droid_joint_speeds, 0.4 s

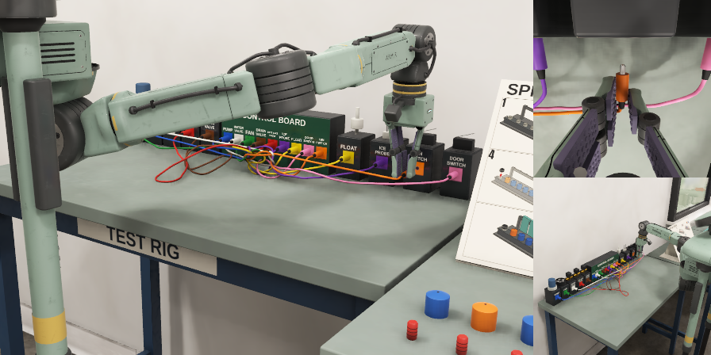R joints 59 104 -90 62 103 -93 -3, 809 -288 63, 6 2 -100, 13 -99 -1, 12. Torso joints 618. Base. Camera -339 -953 394, 72 65 -26, 67 -74 1

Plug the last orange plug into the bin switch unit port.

[-0.05, 0.00, 0.00, -0.09, -0.01, -0.02, -0.04, 0.94, 0.000, 0.000, 0.000, 0.000]
